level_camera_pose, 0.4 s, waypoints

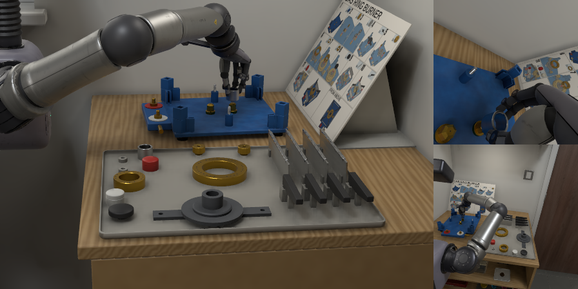R 46 472 1593, 0 100 0, 57 0 82, 23, tips 12 21 104, 20 57 105, 5 57 105, -8 35 47. Base. Camera 549, 1 36 93, 100 -2 0
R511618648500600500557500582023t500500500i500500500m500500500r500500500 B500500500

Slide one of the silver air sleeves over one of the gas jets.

R512620648500600499557501582009t499513497i499494499m501493498r499501499
